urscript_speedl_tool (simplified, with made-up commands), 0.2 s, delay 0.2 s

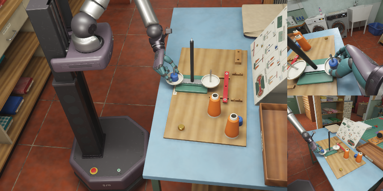R 15 1120 1171, 60 70 -39, -53 -2 -85, 33, tips 14 14 124, 15 80 126, 6 43 72, -10 41 62, -22 39 56. Base. Camera 1186, -8 73 68, 99 11 0

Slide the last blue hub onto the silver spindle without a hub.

speedl(in_tool([-0.011, 0.000, -0.062, 0.00, 0.00, 0.00]), a=5)
rq_move(169)
set_thumb([0.000, 0.000, 0.000])
set_index([0.000, 0.000, 0.000])
set_middle([0.000, 0.000, 0.005])
set_ring([0.000, -0.002, 0.005])
set_little([-0.001, 0.000, 0.005])
set_base([0.000, 0.000, 0.00])
